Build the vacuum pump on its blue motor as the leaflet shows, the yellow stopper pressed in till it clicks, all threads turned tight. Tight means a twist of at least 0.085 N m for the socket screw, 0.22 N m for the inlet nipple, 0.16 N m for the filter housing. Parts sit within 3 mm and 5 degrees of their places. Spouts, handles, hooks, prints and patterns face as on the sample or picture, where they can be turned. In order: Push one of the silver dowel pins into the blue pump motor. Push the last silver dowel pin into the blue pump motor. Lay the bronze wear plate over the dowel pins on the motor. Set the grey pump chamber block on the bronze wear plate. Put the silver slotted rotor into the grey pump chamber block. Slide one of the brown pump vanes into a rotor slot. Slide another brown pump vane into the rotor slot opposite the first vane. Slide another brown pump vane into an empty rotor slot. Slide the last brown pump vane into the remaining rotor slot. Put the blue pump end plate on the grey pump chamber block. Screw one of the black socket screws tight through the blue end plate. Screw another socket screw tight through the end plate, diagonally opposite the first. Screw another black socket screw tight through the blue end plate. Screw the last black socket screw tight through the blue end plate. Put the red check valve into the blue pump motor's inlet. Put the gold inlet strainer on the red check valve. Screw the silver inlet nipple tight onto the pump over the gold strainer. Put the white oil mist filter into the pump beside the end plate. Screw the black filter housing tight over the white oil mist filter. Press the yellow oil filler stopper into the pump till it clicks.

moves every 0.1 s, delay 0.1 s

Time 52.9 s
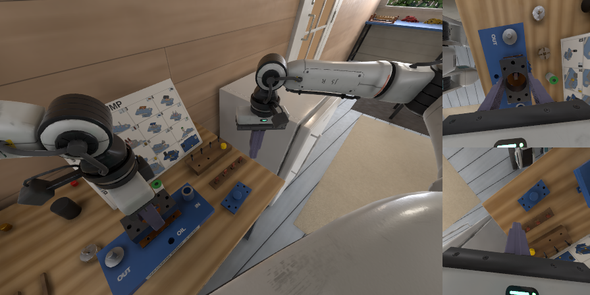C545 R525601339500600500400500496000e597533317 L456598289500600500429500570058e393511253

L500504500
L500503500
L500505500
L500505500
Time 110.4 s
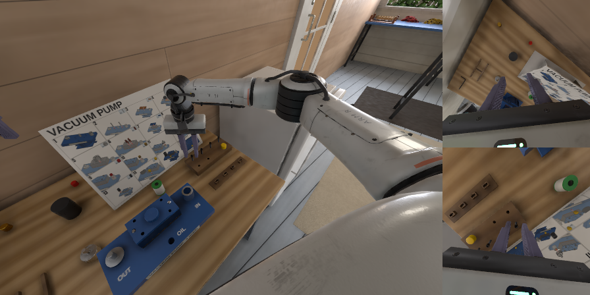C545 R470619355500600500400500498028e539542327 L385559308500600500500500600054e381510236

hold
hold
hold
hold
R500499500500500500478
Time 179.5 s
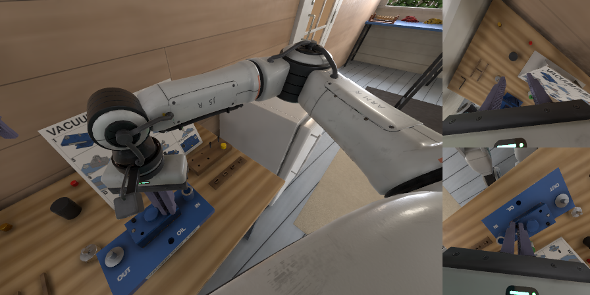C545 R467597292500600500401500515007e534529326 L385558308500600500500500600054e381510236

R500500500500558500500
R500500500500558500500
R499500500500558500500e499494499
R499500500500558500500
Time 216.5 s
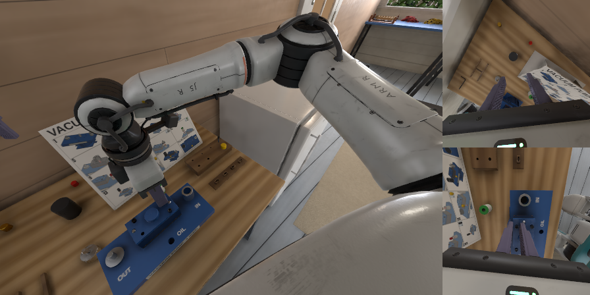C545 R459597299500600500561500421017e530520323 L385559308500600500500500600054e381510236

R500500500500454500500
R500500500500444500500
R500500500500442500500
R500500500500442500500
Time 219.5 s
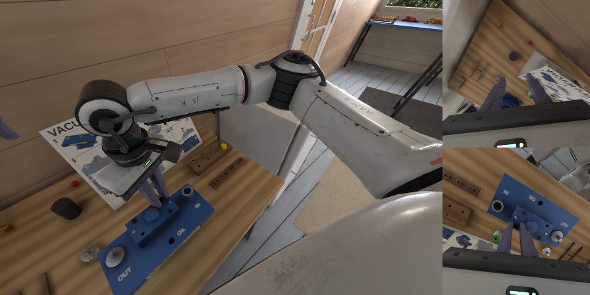C545 R459598299500600500460500408017e530533325 L385559308500600500500500600054e380510236

hold
R500500500
hold
R500500500500504500500
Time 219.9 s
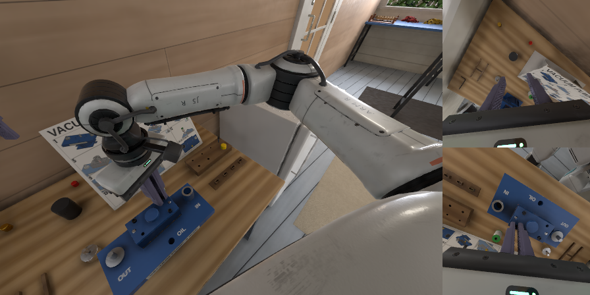C545 R459598299500600500460500408007e530533325 L385559308500600500500500600054e380510236

R500500500500524500500
R500500500500546500500
R500500500500556500500
R500500500500557500500
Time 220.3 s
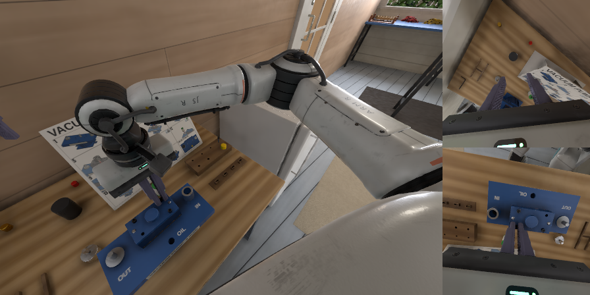C545 R459598299500600500417500445007e530532325 L385559308500600500500500600054e380510236

R500500500500558500500
R500500500500558500500e499493499
R500500500500558500500
R499500500500558500500
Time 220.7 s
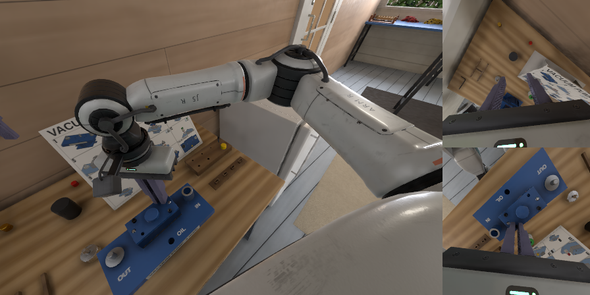C545 R459597299500600500404500527007e530530325 L385559308500600500500500600054e381510236

R499500500500558500500
R499500500500558500500
R499500500501558500500
R499500500501558500500
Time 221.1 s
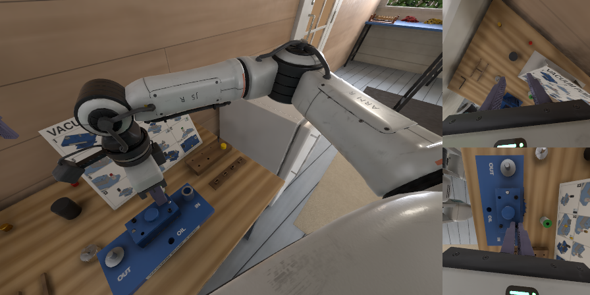C545 R459597299501600500459500591007e530528325 L385559308500600500500500600054e380510236

R499500500500558501500
R499500500500558501500
R499500500501558501500
R499500501501558500500
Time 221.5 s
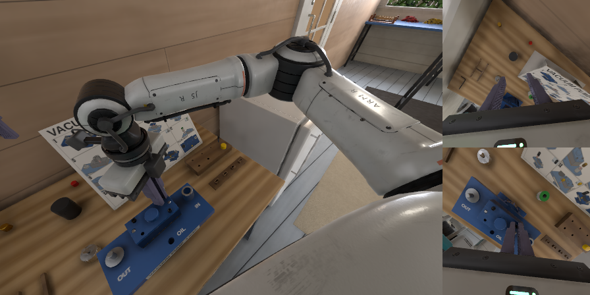C545 R459597299500600500543500590007e530527325 L385559308500600500500500600054e380510236

R499500501500558500500
R499500501500558500500
R499500501501558500500e501491499
R499500501501558500500
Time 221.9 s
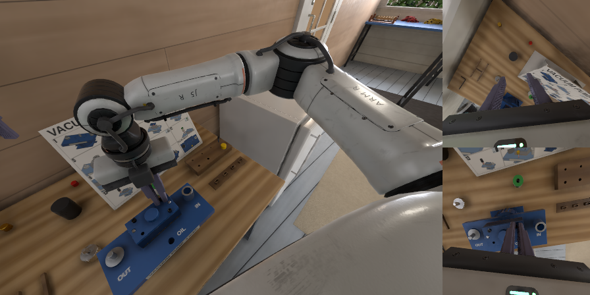C545 R459597299501600500597500526007e530525324 L385559308500600500500500600054e380510236

R499500501501558500500
R499500501501558500500
R500500501501558500500
R500500501501554500500
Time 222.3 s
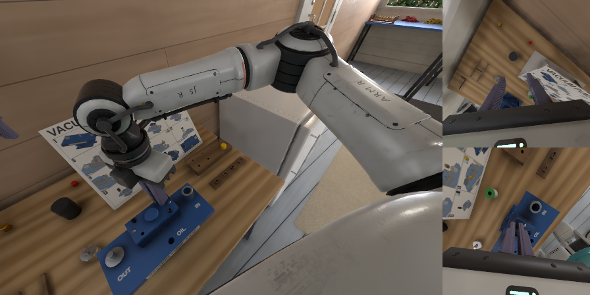C545 R459597299500600500582500443007e530522324 L385559308500600500500500600054e381510236

R500500501500534500500
R500500501500512500500
hold
hold
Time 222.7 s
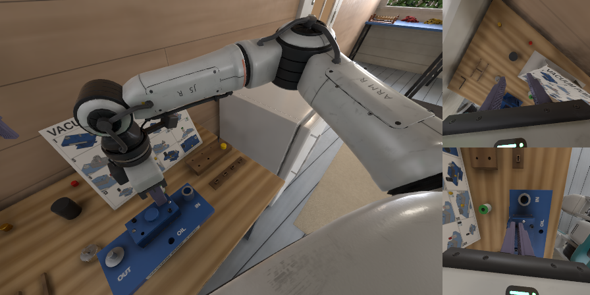C545 R459597299500600500561500421007e530521324 L385559308500600500500500600054e381510236

R500500501500500500510
hold
hold
hold
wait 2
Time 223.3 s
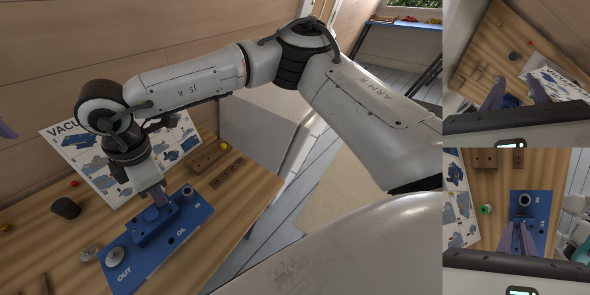C545 R459597299500600500561500421017e530521323 L385559308500600500500500600054e381510236

R500500499500487500500
R500500499500464500500
R500500500500447500500
R500500500500442500500
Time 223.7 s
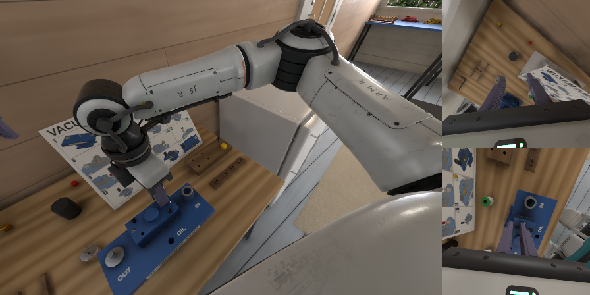C545 R459597299500600500585500447017e530522324 L385559308500600500500500600054e381510236

R500500500500442500500
R500500500500442500500
R500500500500442500500
R500500500500442500500
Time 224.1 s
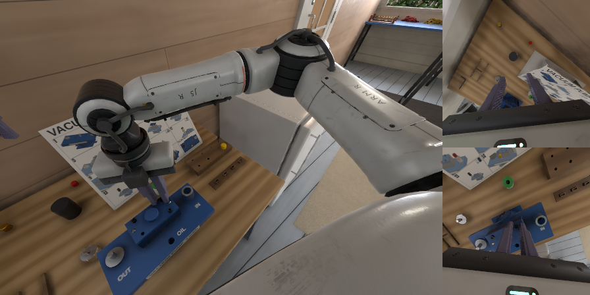C545 R459597299500600500591500541017e530525324 L385559308500600500500500600054e381510236

R500500500500442500500
R500500500500442500500
R500501500500441500500
R500501500500441500500
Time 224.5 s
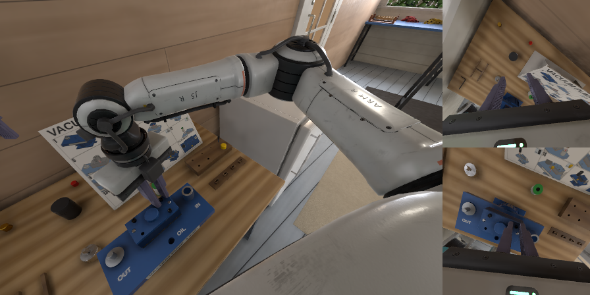C545 R459597299500600500527500596017e530528325 L385559308500600500500500600054e381510236

R500500500500442500500
R500500500500442500500
R500500500500442500500
R500500500500442500500
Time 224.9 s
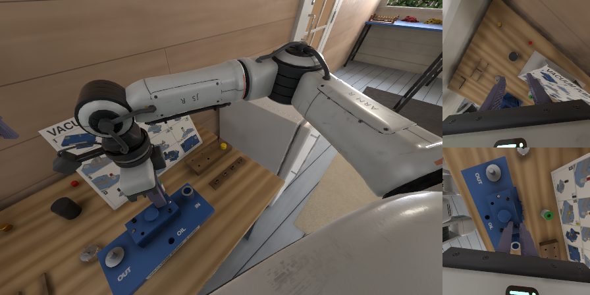C545 R459598299500600500444499583017e530530325 L385559308500600500500500600054e381510236

R500500500500442499500e500500500
R500500500500442499500
R500500500500442500500
R500500500500442500500
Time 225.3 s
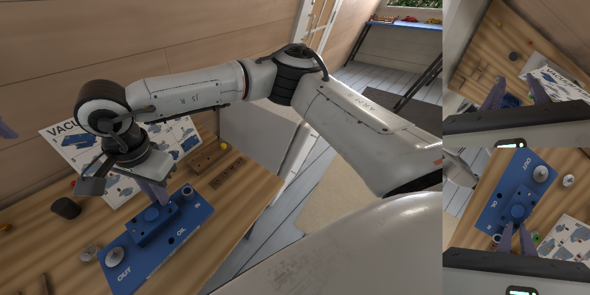C545 R459597299500600500402500521017e530530325 L385559308500600500500500600054e381510236

R500500501500441500500
R500500500500441500500
R500500500500442500500
R500500500500442499500
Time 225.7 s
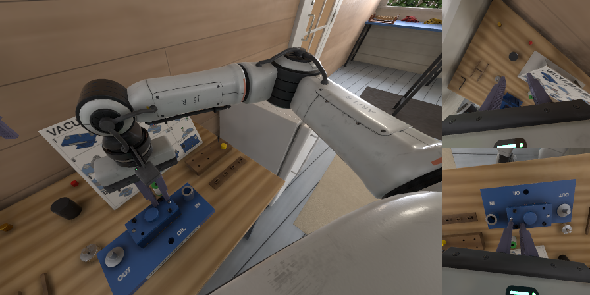C545 R459597299500600500421500439017e530532325 L385559308500600500500500600054e381510236

R500500500500455499500
R500500500500478500500
hold
R500500500
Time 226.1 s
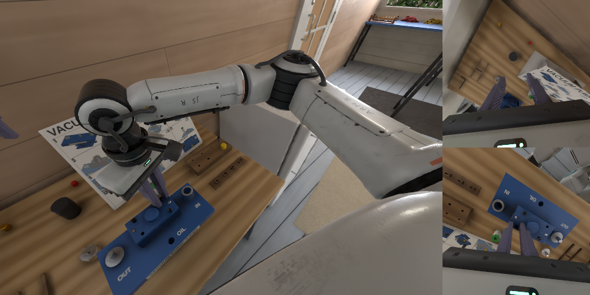C545 R459597299500600500462500407017e530533325 L385559308500600500500500600054e381510236

hold
R500500500500500500483
hold
hold
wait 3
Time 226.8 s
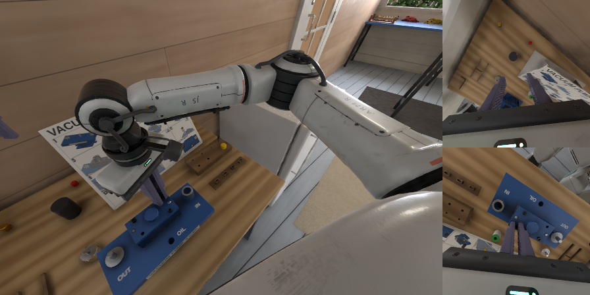C545 R459597299500600500462500407007e530533325 L385559308500600500500500600054e381510236

R500500500500513500500
R500500500500536500500
R500500500500552500500
R500500500500557500500
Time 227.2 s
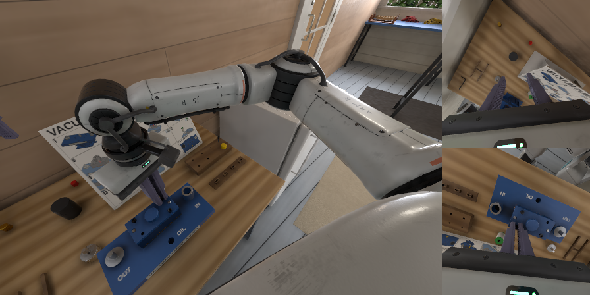C545 R459597299500600500441500420007e530532325 L385559308500600500500500600054e381510236

R500500500500558500500e501494500
R500500500500558500500
R500500500500557500500
R500500500500557500500
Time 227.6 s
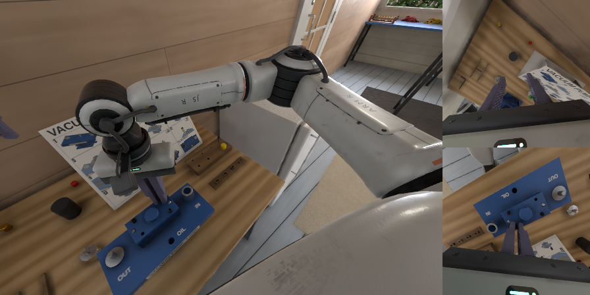C545 R459598299500600500400500503007e530530325 L385559308500600500500500600054e381510236

R499500500500558500500
R499500500500558500500
R499500500500558500500
R499500500500558500500
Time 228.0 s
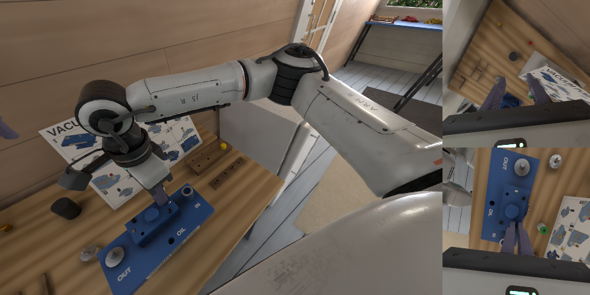C545 R459598299500600500438500578007e530529325 L385559308500600500500500600054e380510236

R499500500501558500500
R499500500501558500500
R499500500500558501500e500492499
R499500501500557501500
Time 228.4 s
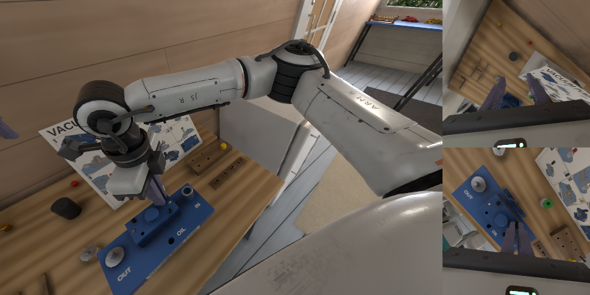C545 R460598299501600500519500598007e530527325 L385559308500600500500500600054e380510236

R499500501501557501500
R499500501501558500500
R499500501501558500500
R499500501501558500500
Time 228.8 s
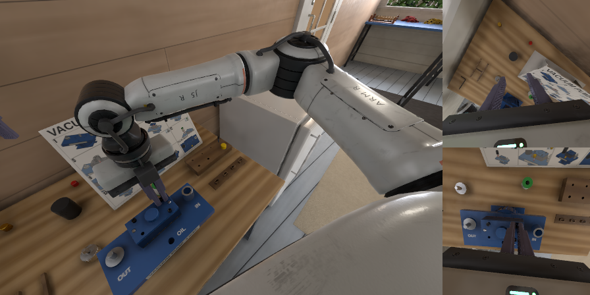C545 R459598299500600500581500558007e530526324 L385559308500600500500500600054e380510236

R499500501501558500500
R499500501500558501500
R500500501500553501500
R499500500500542500500
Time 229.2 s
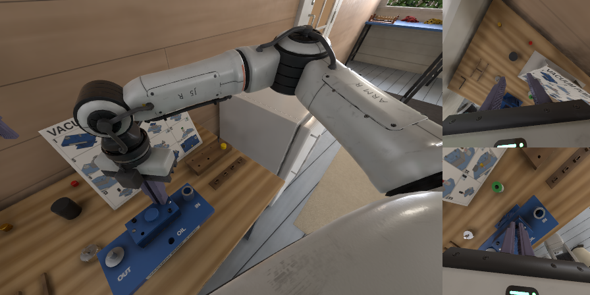C545 R459598299500600500597500477008e530524324 L385559308500600500500500600054e381510236

R499500500500530500500
R499500500500521500500
R499500500500513500500
hold
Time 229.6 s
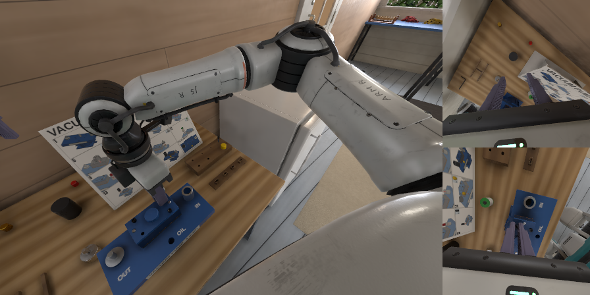C545 R459598299500600500573500432008e530522324 L385559308500600500500500600054e380510236

hold
hold
R499500500500499500510
R499500500500499500509
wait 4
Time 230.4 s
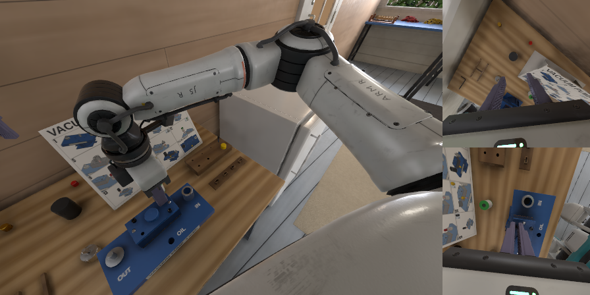C545 R459598299501600500572500430008e529522324 L385559308500600500500500600054e380510236

hold
R500500500
R501500500500489500500
R501500500500470500500
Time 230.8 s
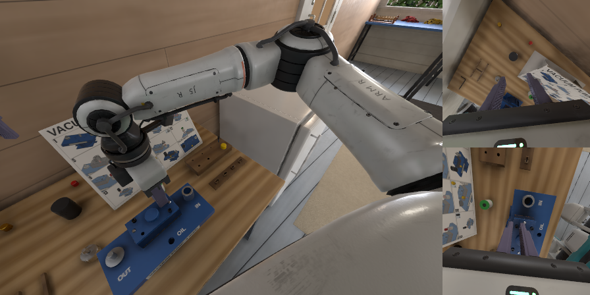C545 R459598299500600500573500432017e529522324 L385559308500600500500500600054e381510236

R500500500500456500500
R500500500500452500500
R500500500500452500500
R500500500500451500500
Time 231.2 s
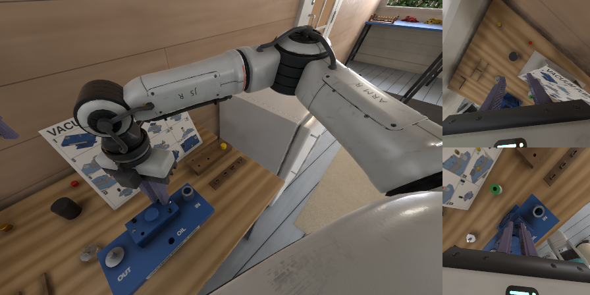C545 R459598299500600500600500498017e530524324 L385559308500600500500500600054e381510236

R500500500500451500500
R500500500500452500500
R500500500500452500500
R500500500500451500500
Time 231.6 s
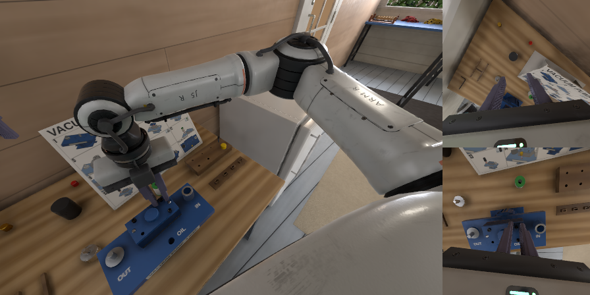C545 R459598299500600500576500565017e530527325 L385559308500600500500500600054e381510236

R500500500500462500500
R500500500500482500500
R500500500500495500500
hold
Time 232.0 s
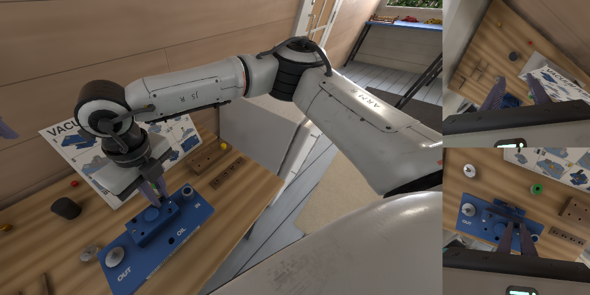C545 R459598299500600500549500587017e530527325 L385559308500600500500500600054e381510236

hold
R500500500500501500483
hold
hold
R500500500
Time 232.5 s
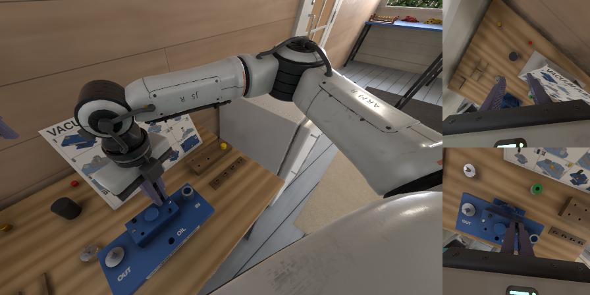C545 R459598299500600500549500587008e530527325 L385559308500600500500500600054e381510236

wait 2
R500500500500512500500
R500500500500535500500
R500500500500551500500e500493499
R500500500500556500500
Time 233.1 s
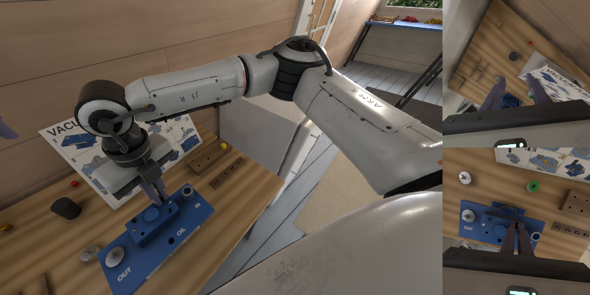C545 R459598299500600500568500573008e530527325 L385559308500600500500500600054e381510236

R500500500500557500500
R500500500500557500500
R500500500500550500500
R500500500500540500500
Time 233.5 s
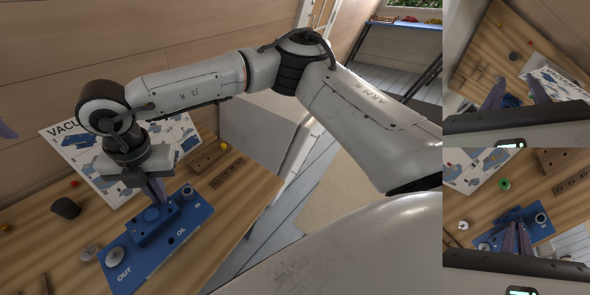C545 R459597299500600500599500489008e530524324 L385559308500600500500500600054e381510236

R499500500500530500500
R499500500500522500500
R499500500500513500500
R499500500500506500500
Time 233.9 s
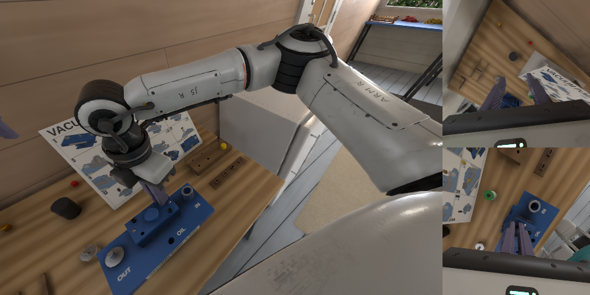C545 R459597299500600500587500451008e530523324 L385559308500600500500500600054e380510236

hold
hold
R499500500500499500514
hold
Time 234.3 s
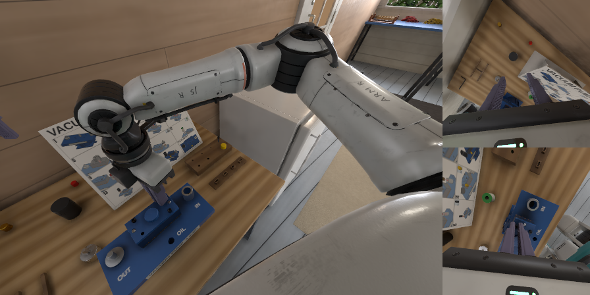C545 R459597299500600500586500448008e530523324 L385559308500600500500500600054e381510236

hold
hold
R501499501500499500500
R503492507500493500500
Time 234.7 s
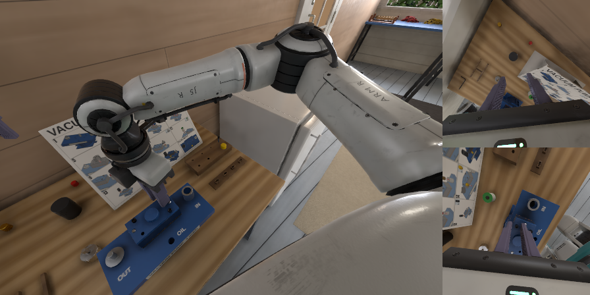C545 R459597299500600500586500449022e530523324 L385559308500600500500500600054e381510236

R506485514500485500500
R512486527500472500500
R517491538500459500500
R519497545500452500500
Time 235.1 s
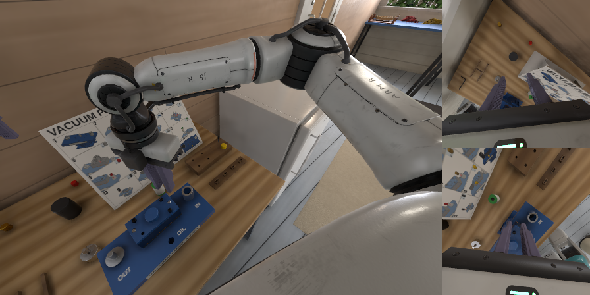C545 R464592310500600500599500487022e538522326 L385559308500600500500500600054e381510236

R520501546500450499500
R520503546500449500500
R520505546500448500500
R520507547501448500500
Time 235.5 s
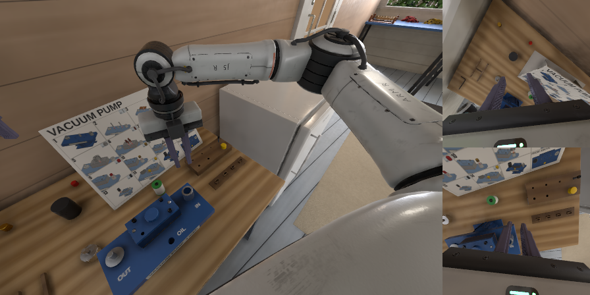C545 R473593330500600499581500559022e548527328 L385559308500600500500500600054e381510236

R519508547501449500500
R519509547501449500500
R520510546500449500500e509506501
R520512545500449500500e505505501
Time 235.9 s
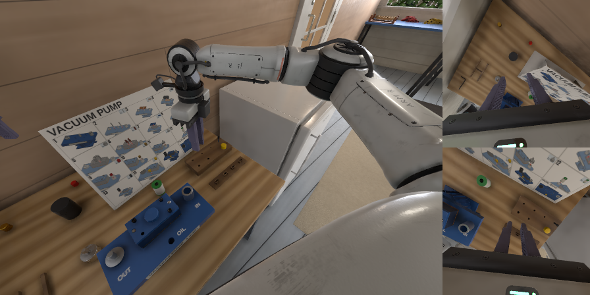C545 R482597350500600499518500598022e554530329 L385559308500600500500500600054e381510236

R519513545501450500500
R518514545501451500500
R518516544501451500500
R517518541501454500500
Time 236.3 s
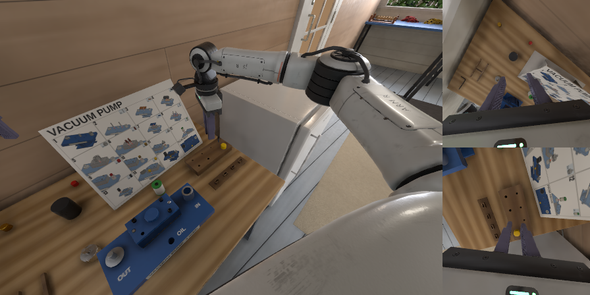C545 R490603370500600500448500585022e553534329 L385559308500600500500500600054e381510236

R516520537501459500500
R511520527501470500500
R506517516501482500500
R502510507501491500500
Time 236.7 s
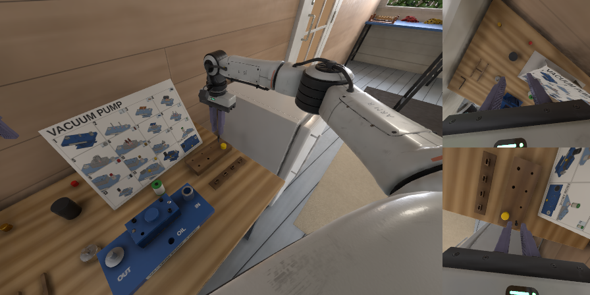C545 R495612382500600500416500554022e549539329 L385559308500600500500500600054e381510236

hold
hold
R499500500
hold
